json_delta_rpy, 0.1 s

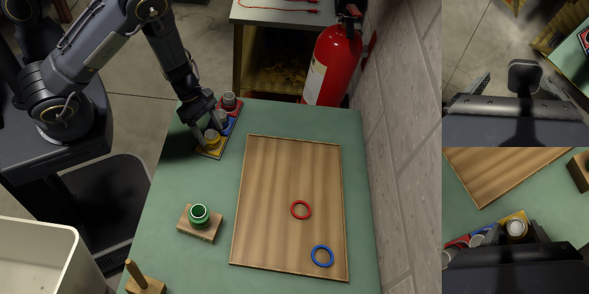R 418 -283 70, 22 -45 -87, -90 -43 0, 65. L 417 159 243, 0 0 -100, 0 -100 0, 110. Base. Camera 168 -881 870, 25 54 -80, 90 -43 -1

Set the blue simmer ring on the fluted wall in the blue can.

{"right": {"position": {"x": 2.8, "y": -12.2, "z": 10.3}, "grip": 0.60}, "left": {"position": {"x": 0.0, "y": 0.3, "z": -0.1}}}
